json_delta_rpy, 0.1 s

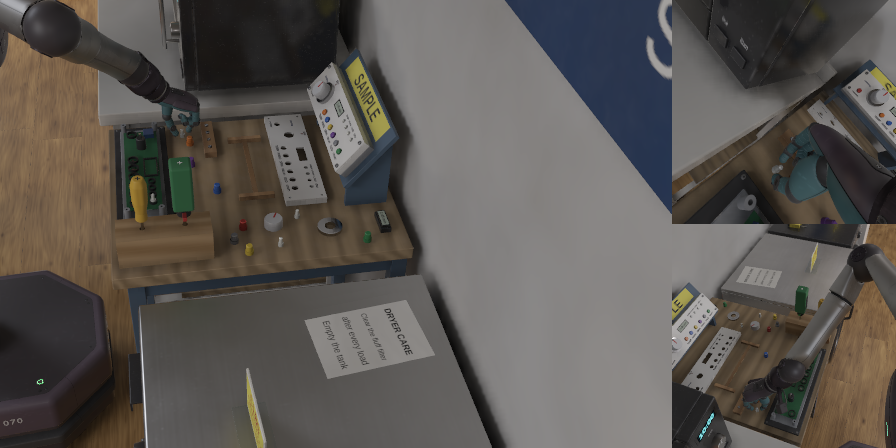R 510 -7 22, 0 0 -100, 96 28 0, 9, tips 15 30 124, 15 63 125, 6 44 75, -10 40 66, -22 39 59. Base. Camera 345 -1742 1209, 24 72 -65, 96 -27 5

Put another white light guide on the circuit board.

{"arm": {"grip": 0.01}}
